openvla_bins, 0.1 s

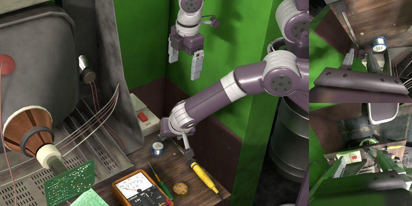R 88 -108 1524, -4 77 63, 59 53 -61, 94. L 50 98 1577, -16 31 94, -98 5 -18, 40. Camera 1113, 4 -77 -63

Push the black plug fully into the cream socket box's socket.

128 128 128 128 128 128 255 127 128 129 128 128 128 108
